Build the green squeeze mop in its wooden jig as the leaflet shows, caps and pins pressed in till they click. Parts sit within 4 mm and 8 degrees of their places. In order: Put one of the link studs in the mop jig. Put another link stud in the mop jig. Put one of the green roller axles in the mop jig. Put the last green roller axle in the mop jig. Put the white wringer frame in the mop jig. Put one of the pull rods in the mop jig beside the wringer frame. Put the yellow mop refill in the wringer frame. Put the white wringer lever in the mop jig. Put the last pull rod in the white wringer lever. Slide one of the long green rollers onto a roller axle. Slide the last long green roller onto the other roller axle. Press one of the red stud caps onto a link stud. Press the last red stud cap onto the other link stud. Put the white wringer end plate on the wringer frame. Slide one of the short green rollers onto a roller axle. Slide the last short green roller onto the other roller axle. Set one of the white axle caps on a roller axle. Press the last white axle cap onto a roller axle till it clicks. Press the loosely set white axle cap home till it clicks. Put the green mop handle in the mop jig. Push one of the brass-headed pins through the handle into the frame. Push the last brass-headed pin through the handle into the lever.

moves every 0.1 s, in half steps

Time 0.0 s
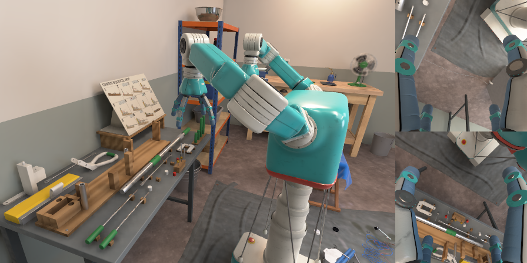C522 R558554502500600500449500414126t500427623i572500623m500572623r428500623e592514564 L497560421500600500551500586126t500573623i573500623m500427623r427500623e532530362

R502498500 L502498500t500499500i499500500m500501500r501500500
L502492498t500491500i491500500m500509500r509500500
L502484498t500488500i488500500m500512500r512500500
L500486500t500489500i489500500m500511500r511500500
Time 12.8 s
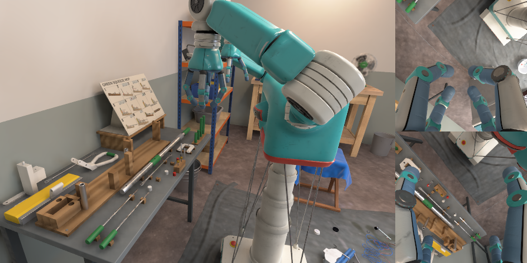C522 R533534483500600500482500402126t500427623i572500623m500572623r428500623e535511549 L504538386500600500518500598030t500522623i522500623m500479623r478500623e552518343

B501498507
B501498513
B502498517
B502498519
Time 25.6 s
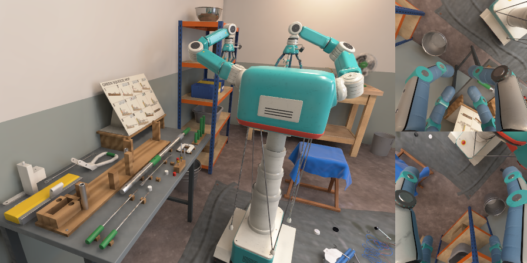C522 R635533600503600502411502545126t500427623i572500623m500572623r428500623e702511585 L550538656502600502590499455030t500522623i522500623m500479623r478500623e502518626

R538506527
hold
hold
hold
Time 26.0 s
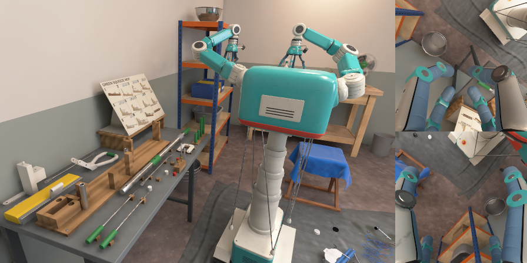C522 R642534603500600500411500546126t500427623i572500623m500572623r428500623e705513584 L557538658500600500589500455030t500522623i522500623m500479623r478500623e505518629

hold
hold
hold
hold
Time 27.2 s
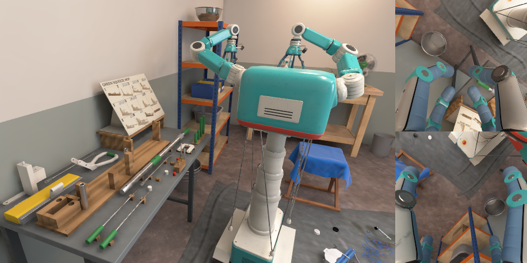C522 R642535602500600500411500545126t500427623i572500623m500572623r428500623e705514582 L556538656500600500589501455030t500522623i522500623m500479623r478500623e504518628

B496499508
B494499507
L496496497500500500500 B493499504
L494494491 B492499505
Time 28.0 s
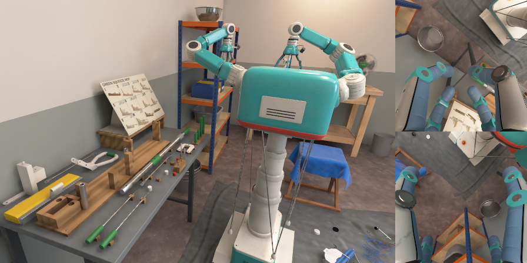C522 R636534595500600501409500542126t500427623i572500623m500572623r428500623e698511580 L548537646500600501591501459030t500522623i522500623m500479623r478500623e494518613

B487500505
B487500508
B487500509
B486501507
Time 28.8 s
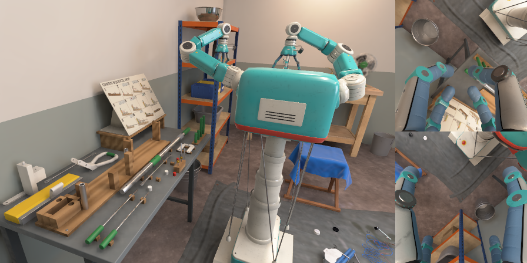C522 R629535586500600500407500538126t500427623i572500623m500572623r428500623e693512571 L539538634499600500593501462030t500522623i522500623m500479623r478500623e487518597

B485502512
B484502513
B483503514
B484503514
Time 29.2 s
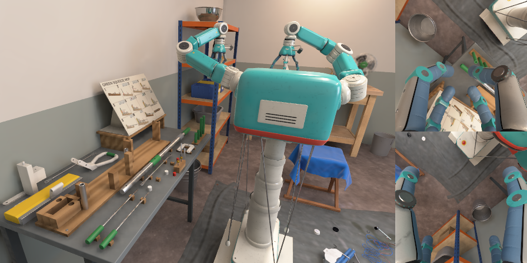C522 R625535580500600500406500535126t500427623i572500623m500572623r428500623e689512566 L534538625499600500594500465030t500522623i522500623m500479623r478500623e482518587

B484503516
B483504517
B482504519
L498496498 B483504522
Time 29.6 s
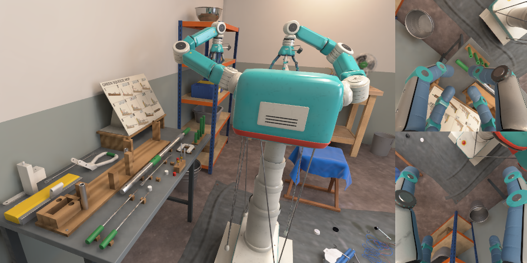C522 R621534572500600501406500534126t500427623i572500623m500572623r428500623e686512561 L529538616500600500594500466030t500522623i522500623m500479623r478500623e479518579

B483503526
L500502510 B484503528
B484502527
B484501527
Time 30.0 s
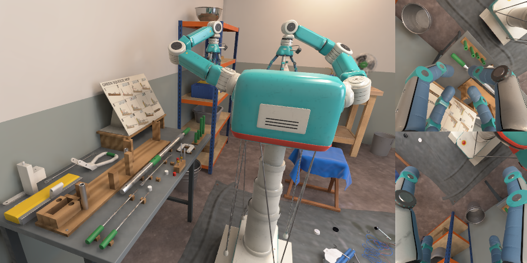C522 R616535566500600500405500531126t500427623i572500623m500572623r428500623e681512556 L523538607500600500595500469030t500522623i522500623m500479623r478500623e474518569

B484501527
B484501527
B485501527
B485501523
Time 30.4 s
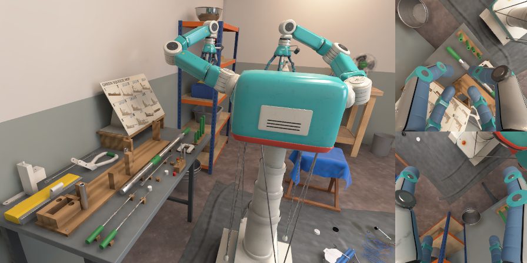C522 R611535561500600500404500527126t500427623i572500623m500572623r428500623e677512553 L517538598500600500596500473030t500522623i522500623m500479623r478500623e469518556

B484502519
B484502519
B485502519
B486503519
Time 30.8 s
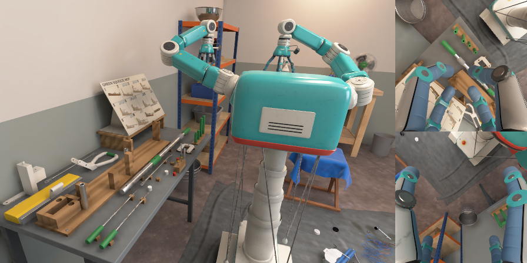C522 R608535555500600500403500525126t500427623i572500623m500572623r428500623e674512549 L513538589500600500597500475030t500522623i522500623m500479623r478500623e466518546

L500498498 B486503518
B487503519
L500496498 B489503519
B490504517
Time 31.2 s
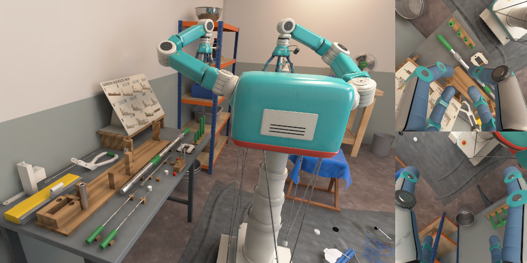C522 R606535550500600500403500522126t500427623i572500623m500572623r428500623e671512545 L509538582500600500598500478030t500522623i522500623m500479623r478500623e464518538

B490504515
B491504515
B492505514
B492505513
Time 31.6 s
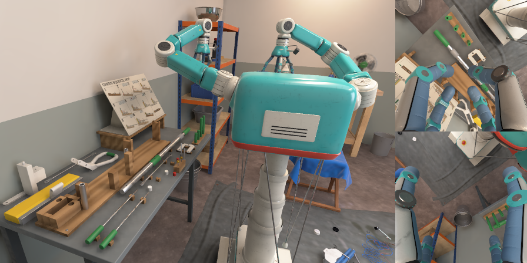C522 R604535546500600500402500521126t500427623i572500623m500572623r428500623e669512542 L507538577500600500598500480030t500522623i522500623m500479623r478500623e462518531

B493505512
B495505512
B495506510
B496506508
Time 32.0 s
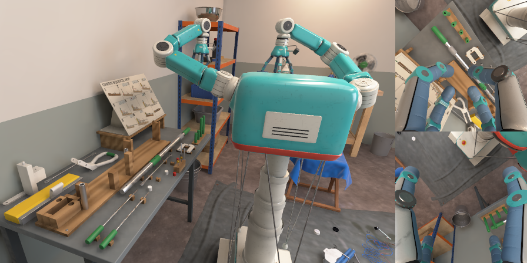C522 R602535543500600500402500519126t500427623i572500623m500572623r428500623e668512541 L505538573500600500598500481030t500522623i522500623m500479623r478500623e461518526

B497506507
hold
B499507504
hold
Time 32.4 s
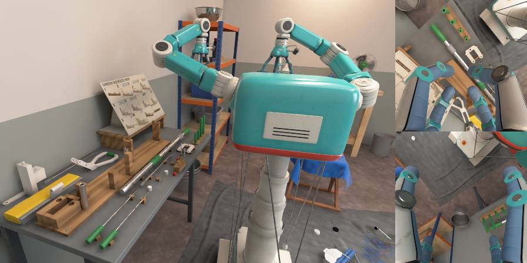C522 R602535543500600500402500518126t500427623i572500623m500572623r428500623e667512541 L504538571500600500598500482030t500522623i522500623m500479623r478500623e460518524

B501507505
B501507509
B501507512
B501508516
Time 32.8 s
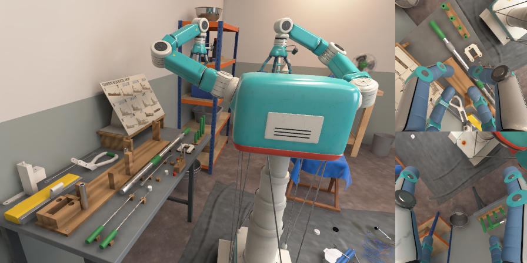C522 R600535543500600500401500515126t500427623i572500623m500572623r428500623e666512542 L502538568500600500599500485030t500522623i522500623m500479623r478500623e459518520

B501508518
B501509518
B501510516
B501510513
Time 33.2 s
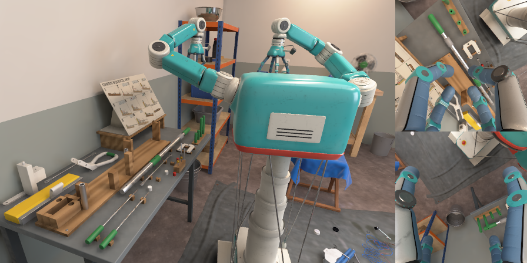C522 R597535543500600500401500511126t500427623i572500623m500572623r428500623e663512545 L498538564500600500599500489030t500522623i522500623m500479623r478500623e458518514

B502511512
hold
hold
hold
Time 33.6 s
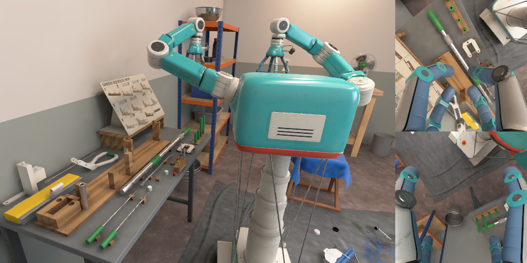C522 R596535543500600500400500509126t500427623i572500623m500572623r428500623e661511546 L497538562500600500600500491030t500522623i522500623m500479623r478500623e457518510

hold
hold
B500500500
R499494496 L499494496
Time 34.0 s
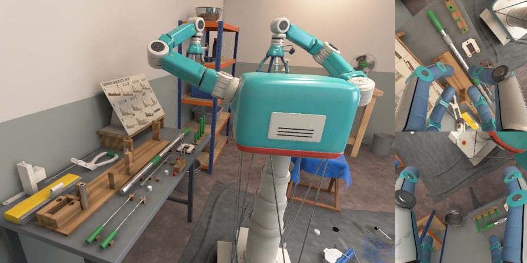C522 R596535542500600500400500509126t500427623i572500623m500572623r428500623e661511546 L497538562500600500600500491030t500522623i522500623m500479623r478500623e457518509

R499482492e499498504 L499482492e504488513
R500468498e497486506 L500468498e504470513
R500458502e497474504 L500456502e504460513
R499448496e496466501 L498448498e506454513
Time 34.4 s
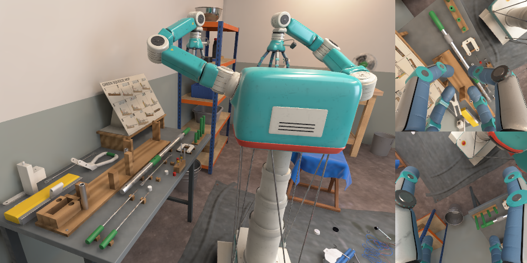C522 R596527543500600500400500509126t500427623i572500623m500572623r428500623e660507546 L497531562500600500600500491030t500522623i522500623m500479623r478500623e457512509

R499444494e498464500 L499446494e506450511
R501450496e500466502 L501452494e506454511
R500458498e502468502 L500458498e504460513
R498456498e502466500 L500456498e505460515
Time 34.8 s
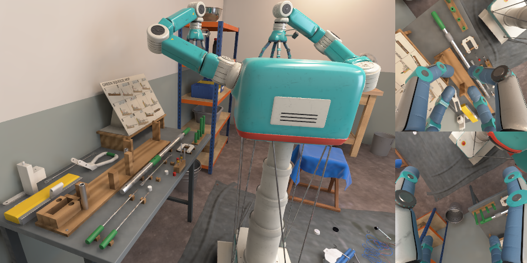C522 R596517543500600500400500509126t500427623i572500623m500572623r428500623e660498546 L497520562500600500600500491030t500522623i522500623m500479623r478500623e457502509

R499460496e502468502 L499458496e503462515
R501458496e504466503 L499456496e503460515
R500454498e504462501 L498456498e505458515
R498456498e502462500 L500458498e505460515
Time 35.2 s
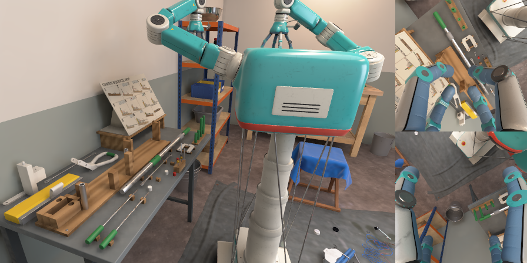C522 R596507543500600500400500509126t500427623i572500623m500572623r428500623e660488546 L497511562499600500600500491030t500522623i522500623m500479623r478500623e457492509

R499460496e502466502 L500460498e503462515
R499466496e503470505 L499466496e501468516
R499480496e505482505 L499480496e501478514
Re503500505
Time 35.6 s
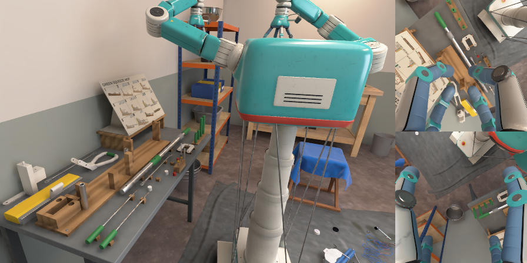C522 R596502543500600500400500509126t500427623i572500623m500572623r428500623e660481546 L497506562500600500600500491030t500522623i522500623m500479623r478500623e457485509

R500498498
R500496498
hold
hold
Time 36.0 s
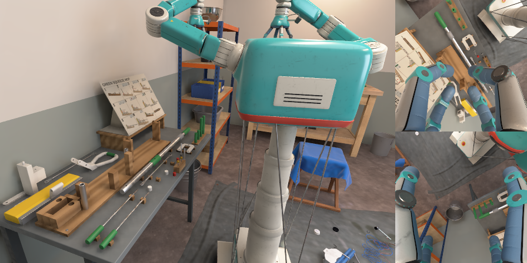C522 R596502543500600500400500509126t500427623i572500623m500572623r428500623e660481546 L497506562500600500600500491030t500522623i522500623m500479623r478500623e457485509

hold
L502498498500498498500
L506502501501498496500
L512506502501496494500
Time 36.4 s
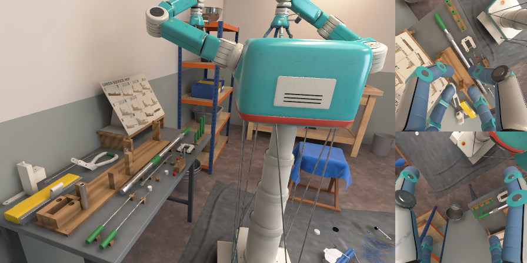C522 R596502543500600500400500509126t500427623i572500623m500572623r428500623e660481546 L498506563501600500600499492030t500522623i522500623m500479623r478500623e457485509

L518508501500492490500
L524510502499490486500
L530514505499488482500
L535516507500484480500e502516523
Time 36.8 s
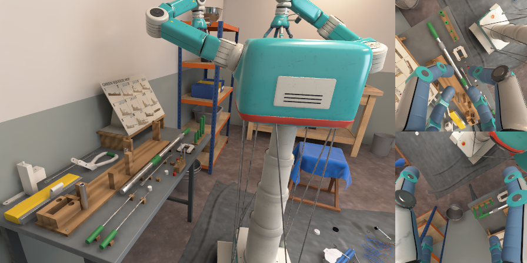C522 R596502543500600500400500509126t500427623i572500623m500572623r428500623e660481546 L504510564513599500599487501030t500522623i522500623m500479623r478500623e457486509

L539516507498480477500e502520525
L545518508495478473500e502518523
L550516507492476468500e501518518
L553516508490472466500e500522520
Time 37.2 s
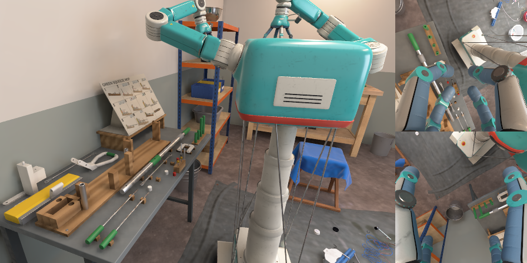C522 R596502543500600500400500509126t500427623i572500623m500572623r428500623e660481546 L515514567534594499592467520030t500522623i522500623m500479623r478500623e456489510

L555512508486468463500e500522520
L557510509483464460500e499526518
L557506509477460457500e497528516
L557502509472458454500e497530516
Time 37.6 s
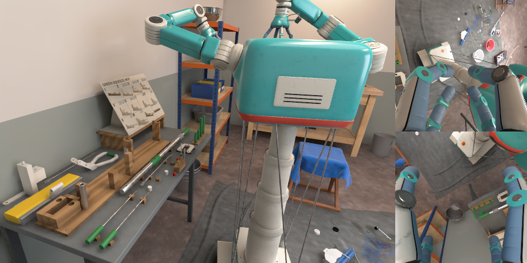C522 R596502543500600500400500509126t500427623i572500623m500572623r428500623e660481546 L529516569561579500569447550030t500522623i522500623m500479623r478500623e455493511

L555494512468454453500e495534513
L550490517462450450500e497534514
L543486522457450447500e496538511
L534484527451448446500e494542509
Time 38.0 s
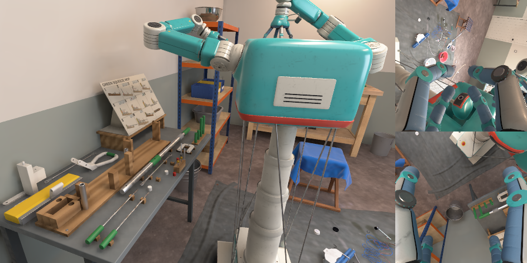C522 R596502543500600500400500509126t500427623i572500623m500572623r428500623e660481546 L540513575585552508522451584030t500522623i522500623m500479623r478500623e453499510

L522482533445446445500e495542507
L509482538441444442500e494536499
L496484544436444441500e492540497
L481488549432444439500e493540495
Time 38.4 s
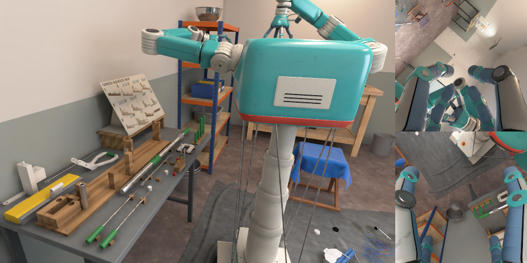C522 R596502543500600500400500509126t500427623i572500623m500572623r428500623e660481546 L541509585593521530470497595030t500522623i522500623m500479623r478500623e451505507

L468494553433444435500e492544490
L458498553434444429500e493554493
L448498549441446424500e493562493
L441508542449448424500e496572489
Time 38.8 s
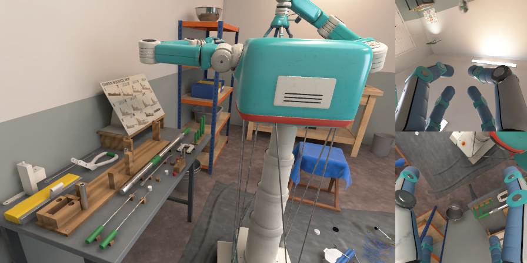C522 R596502543500600500400500509126t500427623i572500623m500572623r428500623e660481546 L531509598577494564452561563030t500522623i522500623m500479623r478500623e449515503

L433526534450448430500
L424548525446450437500e503580482
L421574510441452444500e507582475
L424600492432456451500e510580467
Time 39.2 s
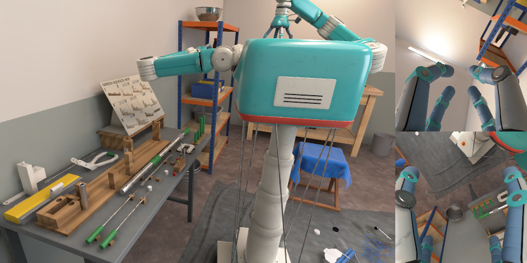C522 R596502543500600500400500509126t500427623i572500623m500572623r428500623e660481546 L514523603544500590474596513030t500522623i522500623m500479623r478500623e449532496

L430620471426462452500e512572457
L438634452420464451500e512560455
L439642436413460443500e514548456
L441640424410452435500
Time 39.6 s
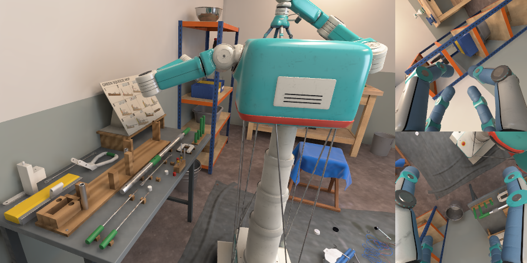C522 R596502543500600500400500509126t500427623i572500623m500572623r428500623e660481546 L500554591525543587519586452030t500522623i522500623m500479623r478500623e452545483

L445622421419446434500
L451604422427444442500e507514471
L457588423434442449500e504504478
L463574422441442457500e503504482
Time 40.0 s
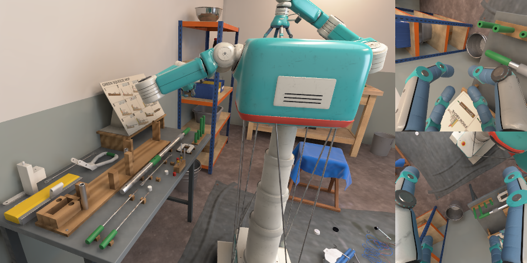C522 R596502543500600500400500509126t500427623i572500623m500572623r428500623e660481546 L490577573517575564572534440030t500522623i522500623m500479623r478500623e454549472

L468564419446444462500
L472556418447444466500
L476550418451444471500
L480542421453448477500
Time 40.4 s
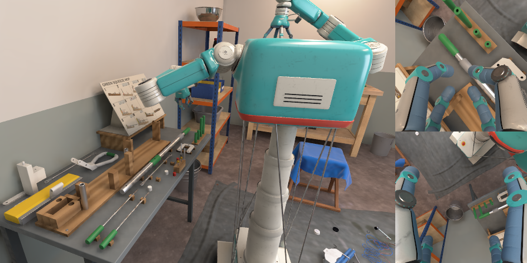C522 R596502543500600500400500509126t500427623i572500623m500572623r428500623e660481546 L485590555515591538596496471030t500522623i522500623m500479623r478500623e456550465

L484534422455450480500
L487526424461454483500
L489522429464458487500
L490518435465460490500
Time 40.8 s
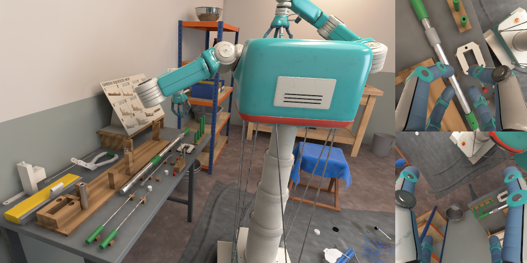C522 R596502543500600500400500509126t500427623i572500623m500572623r428500623e660481546 L482596538517597515598482509030t500522623i522500623m500479623r478500623e457550459

L492512442469464492500
L494508446473470493500e502504498
L495506452476474496500e504506501
L495504460480478496500
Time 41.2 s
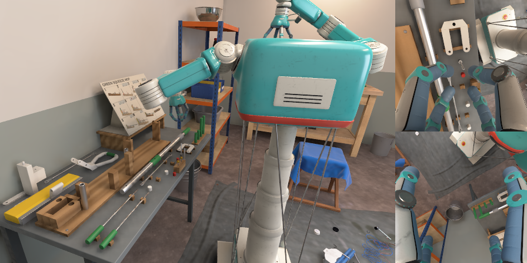C522 R596502543500600500400500509126t500427623i572500623m500572623r428500623e660481546 L481598527519598500592482535030t500522623i522500623m500479623r478500623e459550455

L498502467482482497500
L499500473486486497500
L497498481492490499500
L498498487496494499500
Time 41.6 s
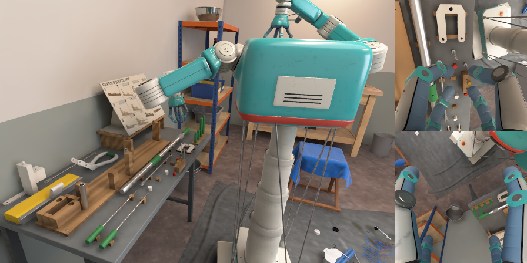C522 R596502543500600500400500509126t500427623i572500623m500572623r428500623e660481546 L481598522521598493588484545030t500522623i522500623m500479623r478500623e459549453

hold
hold
hold
L501516494501508506500t500499500i499500500m500501500r501500500
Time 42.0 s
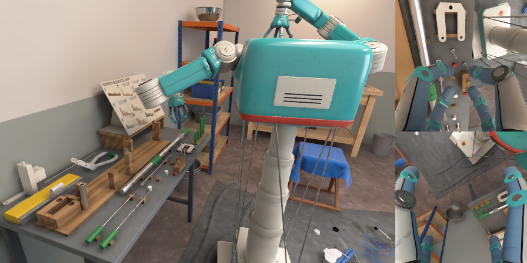C522 R596502543500600500400500509126t500427623i572500623m500572623r428500623e660481546 L481599522520598493588485545030t500522623i522500623m500479623r478500623e459549453

L504534489504514511500
L507546485508518514500
L509552483507522516500
L509552485507522518500
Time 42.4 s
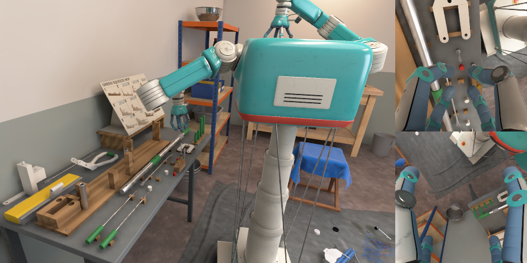C522 R596502543500600500400500509126t500427623i572500623m500572623r428500623e660481546 L482610519508600495595494531028t500521623i521500623m500479623r479500623e461550450

L508546487505520515500
L506536489504516511500
L504526491502512509500
L501514494
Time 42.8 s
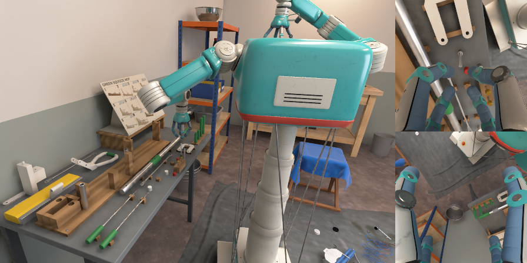C522 R596502543500600500400500509126t500427623i572500623m500572623r428500623e660481546 L483617517500600497598501520028t500521623i521500623m500479623r479500623e462552449

hold
L498498498502500500500
hold
hold
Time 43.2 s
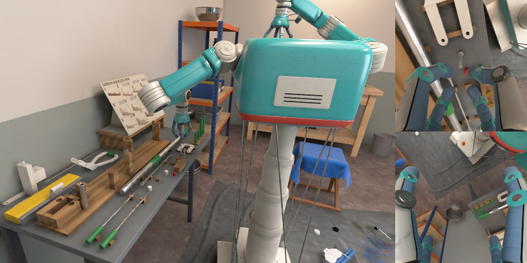C522 R596502543500600500400500509126t500427623i572500623m500572623r428500623e660481546 L483618517499600497598501520028t500521623i521500623m500479623r479500623e462552449

hold
hold
hold
L499500496
